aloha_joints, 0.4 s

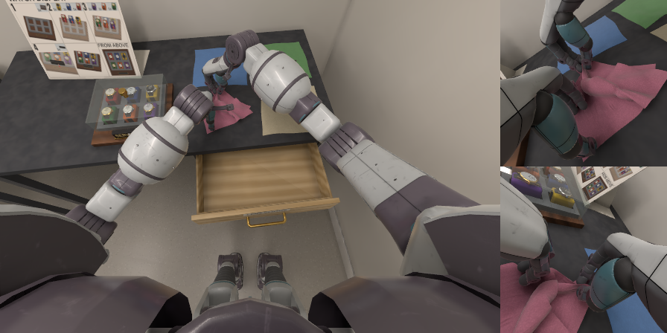R joints 51 9 -48 75 48 -65 -18, 732 133 879, 1 0 -100, 50 86 1, 0, tips 22 52 150, 30 71 154, 6 69 153. L joints 23 30 -34 115 5 -85 53, 597 159 861, 1 -1 -100, -97 -22 -1, 56, tips 21 -20 153, 30 -96 154, 6 -96 154. Torso joints 565. Base. Head 0 66. Camera 92 0 1521, 41 0 -91, 0 -100 0
[0.402, 0.520, -0.593, 2.001, 0.082, -1.480, 0.917, 0.47, 0.021, -0.020, 0.153, 0.030, -0.096, 0.154, 0.006, -0.096, 0.154, 0.897, 0.159, -0.839, 1.313, 0.831, -1.127, -0.321, 0.00, 0.022, 0.052, 0.150, 0.030, 0.071, 0.154, 0.006, 0.069, 0.153, 0.565, 0.000, 0.000, 0.000, 0.000, 1.150]

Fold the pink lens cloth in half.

[0.402, 0.520, -0.592, 1.998, 0.087, -1.477, 0.917, 0.31, 0.021, -0.025, 0.153, 0.030, -0.090, 0.154, 0.006, -0.092, 0.154, 0.894, 0.162, -0.839, 1.325, 0.827, -1.131, -0.314, 0.00, 0.024, 0.069, 0.143, 0.029, 0.058, 0.148, 0.007, 0.065, 0.151, 0.564, 0.000, 0.000, 0.000, -0.003, 1.151]
